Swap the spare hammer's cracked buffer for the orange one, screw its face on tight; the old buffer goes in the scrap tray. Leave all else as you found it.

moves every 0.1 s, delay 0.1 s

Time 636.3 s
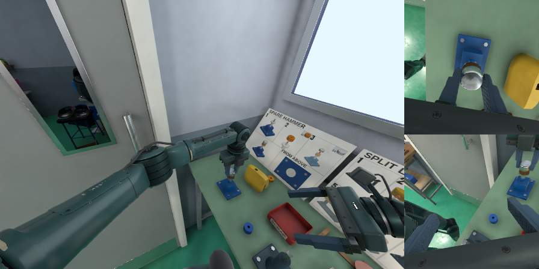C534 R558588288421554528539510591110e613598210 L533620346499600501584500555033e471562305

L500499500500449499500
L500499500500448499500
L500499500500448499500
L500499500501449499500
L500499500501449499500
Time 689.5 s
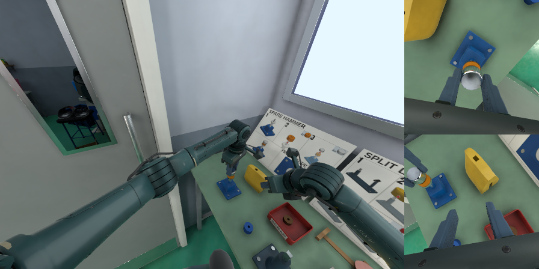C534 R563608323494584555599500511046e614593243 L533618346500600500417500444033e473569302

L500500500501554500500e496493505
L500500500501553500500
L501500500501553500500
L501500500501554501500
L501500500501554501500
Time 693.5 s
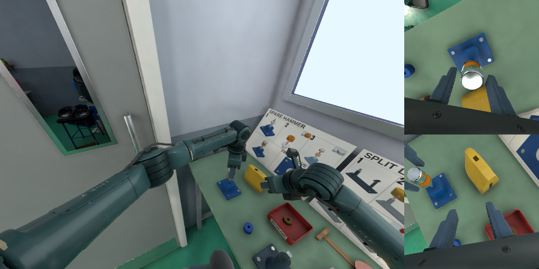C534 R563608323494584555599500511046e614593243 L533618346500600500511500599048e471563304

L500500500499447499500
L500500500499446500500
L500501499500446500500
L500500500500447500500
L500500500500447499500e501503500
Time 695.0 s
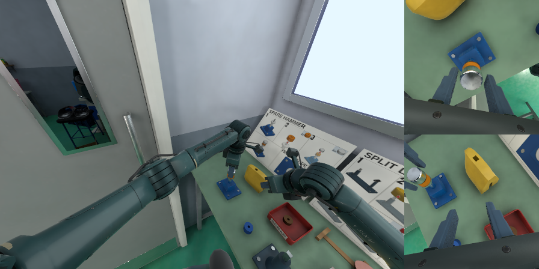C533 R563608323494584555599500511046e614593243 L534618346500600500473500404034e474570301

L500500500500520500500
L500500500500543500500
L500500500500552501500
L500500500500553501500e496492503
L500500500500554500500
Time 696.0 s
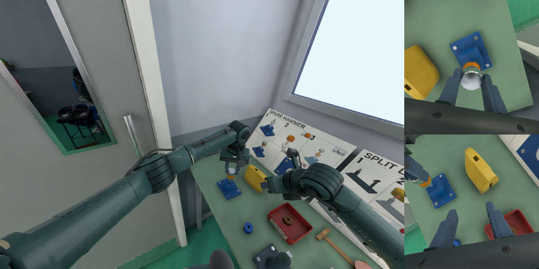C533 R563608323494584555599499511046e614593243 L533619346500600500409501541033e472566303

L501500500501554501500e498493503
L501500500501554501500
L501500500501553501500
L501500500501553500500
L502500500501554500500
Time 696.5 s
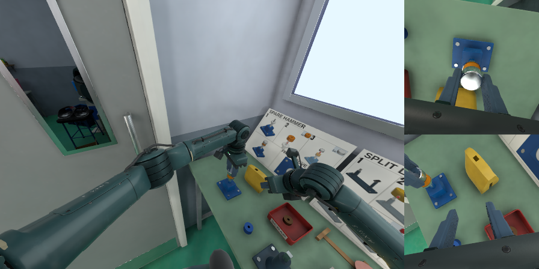C534 R563608323494584554599499511046e614593243 L533619346500600499476501597033e471564304

L502500499501554500500
L502501499501554500500
L502501499501554500500e499494502
L502501499501554500500
L501501499501553500500
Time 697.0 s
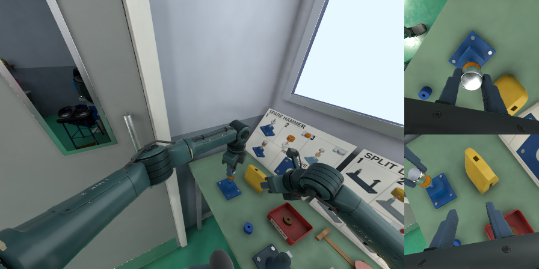C534 R563608323494584555599499511046e614594243 L533619346500600499569501572033e471562305

L501501498501553500500
L501501498500554500500
L501501498500554500500
L501501498500554500500
L501501498500554500500
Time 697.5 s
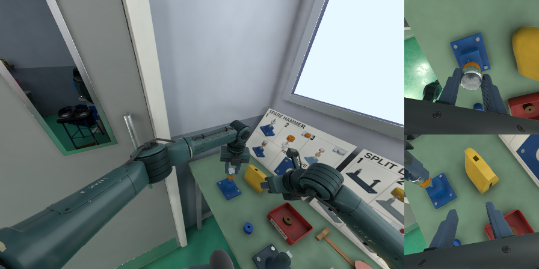C534 R563608323494584554599500511046e614593243 L533619346500600500596500470033e471560305

L500501498500550501500e498495501
L500501498500531501500
L500501498500511500500
hold
hold
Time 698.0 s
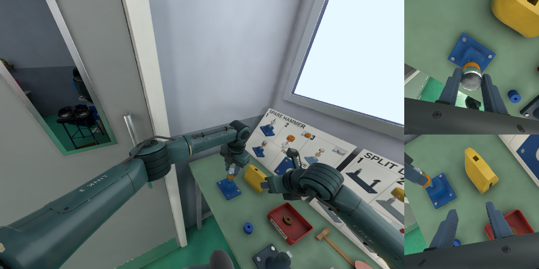C534 R563608323494584554599500511046e614593243 L533619346500600500571500429033e470559306

L500501498500500501515
L500501498500496501500
L500500499500477500500
L500500501500457499500
L500500501500448500500
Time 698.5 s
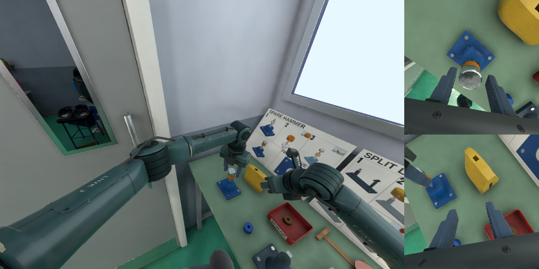C533 R563608323494584555599500511046e614593243 L534619346500600500585500448048e471559306

L500500500500446500500
L500500500500446500500
L499500500500447500500e499501500
L500500500500447499500
L500500500500447499500
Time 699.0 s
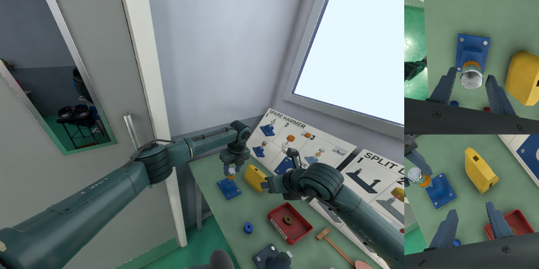C534 R563608323494584554599499511046e614593243 L533618346500600500585500553048e471561305

L500500500500447500500
L500500500499447500500
L500500500499446500500e502500499
L500500500500446500500
L500500500500447500500
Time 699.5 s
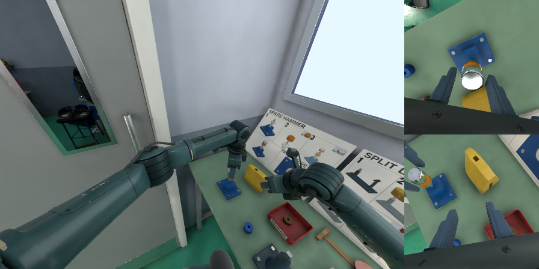C534 R563608323494584555599500511046e614593243 L534619346500600500501500600048e471563304

L500501500500447499500
L500500500500447499500
L500500500500447500500
L500500500500446500500
L500500500500446499500e500502500
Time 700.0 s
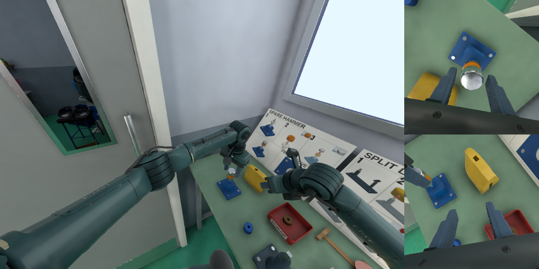C533 R563608323494584554599500511046e614593243 L534619346500600500422500563048e472565304

L500500500499447499500
L500500500499447500500
L500500499500447500500
L500500500500447500500
L500500500500446499500
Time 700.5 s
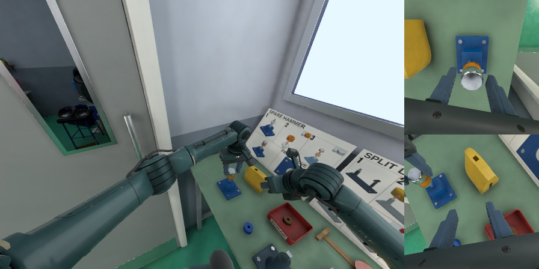C533 R563608323494584555599500511046e614593243 L533619346500600500409500459048e473568302

L500500500500447499500
L500500500500447500500e502503498
L500501500500450500475
L500500500500469500500
L500500500500492500500
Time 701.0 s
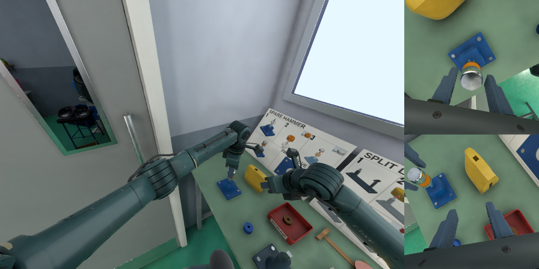C534 R563608323494584554599500511046e614593243 L533619346500600500473500404035e474570301

L500500500500520500500
L500500500500543500500
L500500500500552500500
L500500500500554500500
L500500500501554501500e496493504
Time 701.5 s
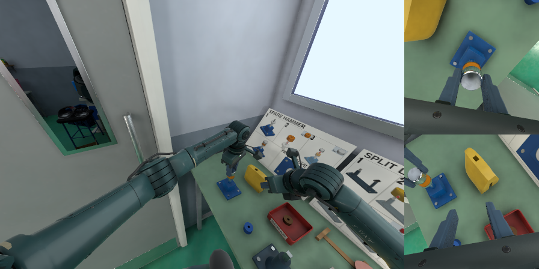C533 R563608323494584555599500511046e614593243 L533619346500600500423500437033e473569301

L500500500501553501500
L500500500500553501500
L501500500500554501500
L501500500500554501500
L501500500501554501500
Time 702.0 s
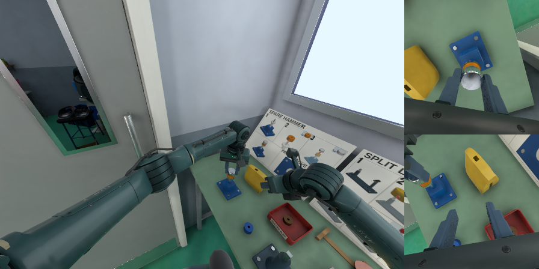C533 R563608323494584555599499511046e614593243 L533619346501600500409501541033e472566303

L501500500501553501500
L501500500501553501500e499493503
L501500500501554501500
L501500500501554501500
L501500499501554500500
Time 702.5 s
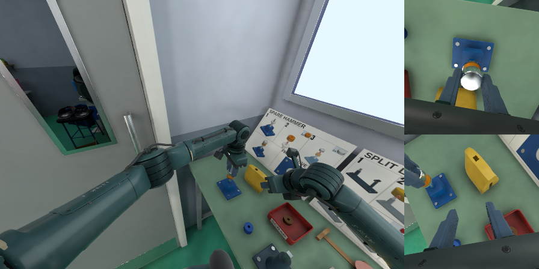C534 R563608323494584554599499511046e614593243 L533619346500600499486501599033e471563304

L501500499501554500500
L501500499501554500500
L501500499501553500500
L501500499501553500500e499494502
L501500499501554500500
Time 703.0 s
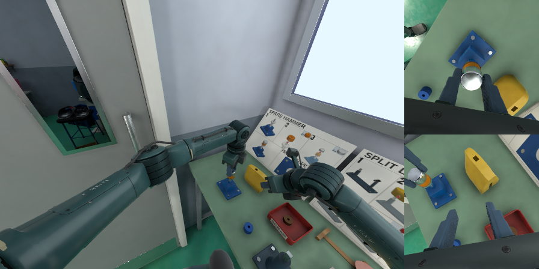C534 R563608323494584555599500511046e614593243 L533619346500600499576501565033e471561305

L501500499501554500500
L501500499501554500500
L501500499500554500500
L501500499500553500500
L501500499500553500500
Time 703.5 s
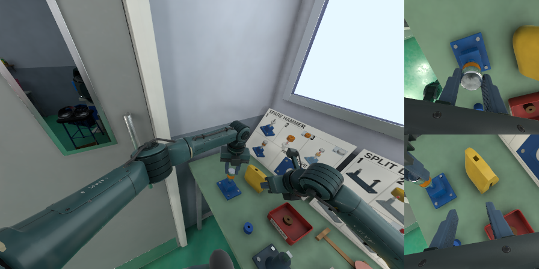C534 R563608323494584554599500511046e614593243 L533619346500600500596500470033e471560305

L500500499500550500500e498495502
L500500499500532500500
hold
hold
hold
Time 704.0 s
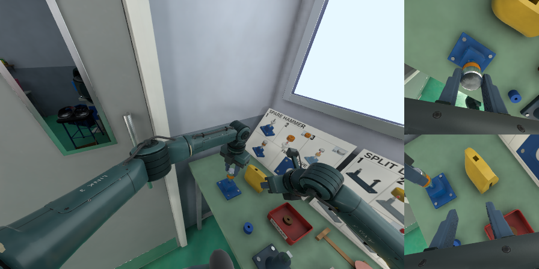C534 R563608323494584554599500511046e614593243 L533619346500600500571500429033e471559306

L500500499501500500515
L500500499500496500500
L500500499500477500500
L500500500500457500500
L500500500500448500500
L500500500500447500500
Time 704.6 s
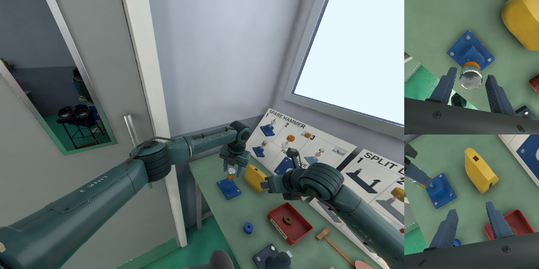C534 R563608323494584555599500511046e614593243 L533619346500600500594500465048e471560305

L500500500500446500500
L500500500500446500500e501502499
L500500500500447500500
L500500500500447499500
L500500500500447499500e500501501
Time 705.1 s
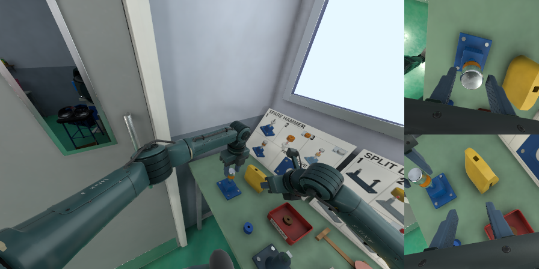C533 R563608323494584555599500511046e614593243 L533619346500600500579500561048e471562305

L500500500500447500500
L500500500500446500500
L500501500499446499500
L500500500499447499500
L500500500500447500500
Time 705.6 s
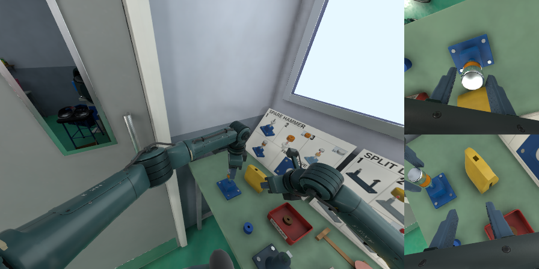C533 R563608323494584554599500511046e614593243 L533619346500600500501500600048e471563304

L500500500500447500500
L500500500500447500500e501502499
L500500500500447500500
L500500501500447499500
L500500500500446499500
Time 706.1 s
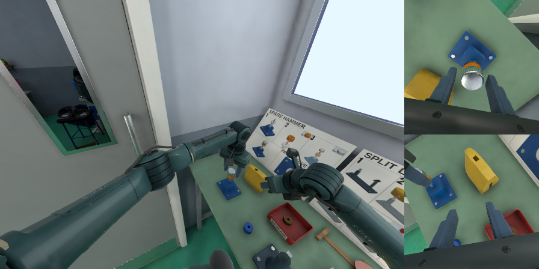C533 R563608323494584555599500511046e614593243 L533619346500600500416500555048e472565303

L500500500500446500500
L500500500499447500500
L500500500500447499500e501503499
L500500500500447499500
L500500500500447500500
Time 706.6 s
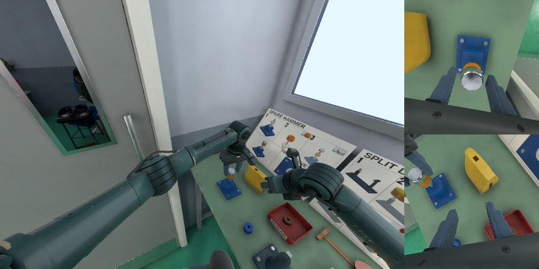C533 R563608323494584555599500511046e614593243 L534619346500600500409500459048e473568302

L500500500500447500500
L500500500500450500475
L500501500500468499500
L500500500500492500500
L500500500500521500500e497496503
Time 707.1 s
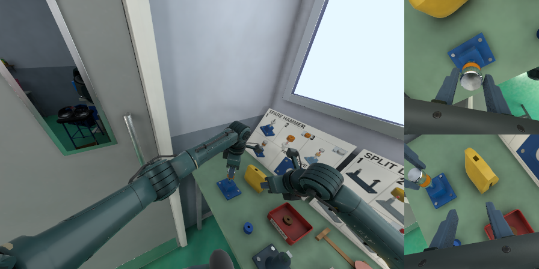C533 R563608323494584554599500511046e614593243 L534619346500600500474500403033e475571300

L500500500500544500500
L500500500500553500500
L500500500501554500500
L500500500501555501500
L500500500501555501500
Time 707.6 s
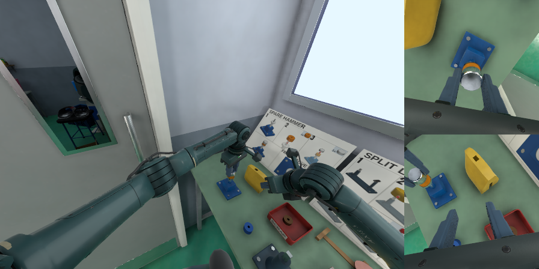C534 R563608323494584554599500511046e614593243 L533619346500600500411500455033e473568302

L500500500500554500500e497493504
L500500500500554500500
L501500500501555501500
L501500500501555501500
L501500500501555501500
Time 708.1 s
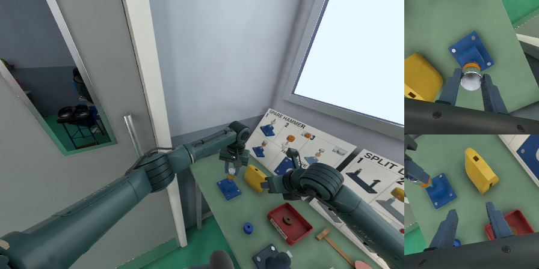C534 R563608323494584555599499511046e614593243 L533619346501600500415501553033e472566303

L501500500501555501500
L501500500501554501500
L502500500501554501500e500492502
L502500500501555501500
L502500499501555500500
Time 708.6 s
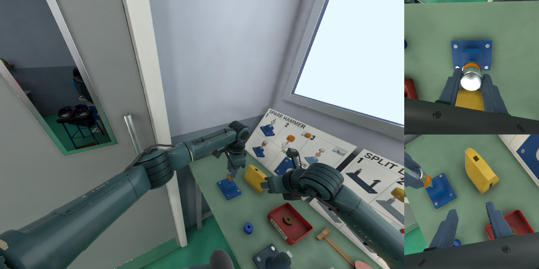C534 R563608323494584554599499511046e614593243 L533619346500600499491501600033e471563304

L502500499501555500500
L502500499501553500500
L502500499501544500500
L502500498501533500500
L501500498500529500500
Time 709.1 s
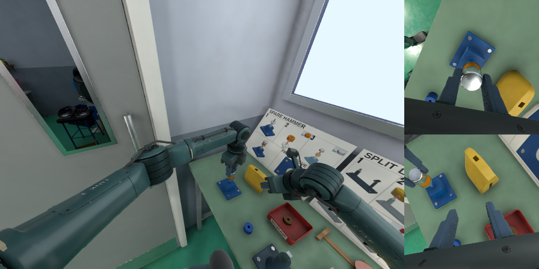C534 R563608323494584554599499511046e614593243 L533619346500600500580501560033e471561305

L501500498500526500500
L501500498500516500500
hold
L501500498500501500500
hold
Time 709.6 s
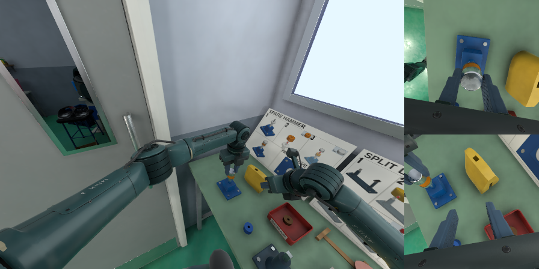C534 R563608323494584554599500511046e614593243 L533619346500600500594500533033e471561305

L501500498500501500500
L501500498500509500500
L501500498500518500500
L501500498500522500500e499497501
L501500498500522500500
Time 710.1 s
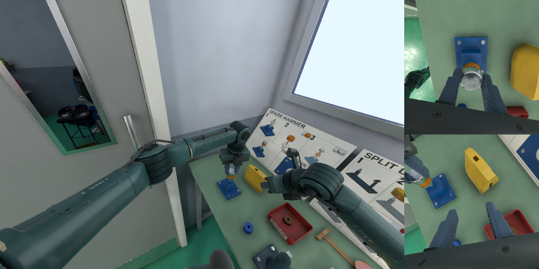C534 R563608323494584554599500511046e614593243 L533619346500600500599500511033e471561305

L501500498500514500500
hold
hold
L501500498500509500500
L501500498500519500500
